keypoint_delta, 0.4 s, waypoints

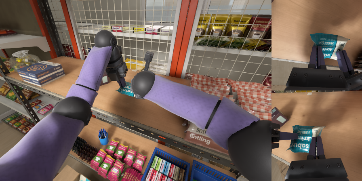R 16 248 397, -3 56 83, 99 11 -3, 2. L -55 247 424, 20 95 24, 96 -14 -24, 2. Camera 322, 0 55 83, 100 0 0

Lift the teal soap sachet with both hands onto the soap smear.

R503501495499500502508501500 L505501497502500498493501500
